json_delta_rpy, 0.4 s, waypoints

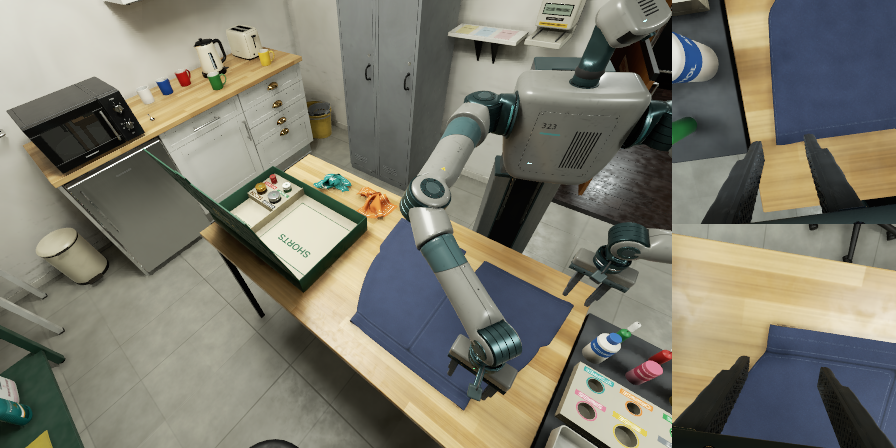R 764 -165 89, 0 0 -100, -38 -93 0, 76. L 424 121 74, 0 0 -100, -38 -92 0, 45. Base. Camera 1066 -314 978, -61 -29 -74, -32 94 -11

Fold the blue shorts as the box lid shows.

{"right": {"position": {"x": 1.1, "y": 0.6, "z": -0.3}, "rotation": {"roll": 0.0, "pitch": 0.1, "yaw": 0.0}, "grip": 0.53}, "left": {"position": {"x": 0.6, "y": 0.2, "z": -0.4}, "rotation": {"roll": 0.0, "pitch": 0.1, "yaw": 0.0}}}
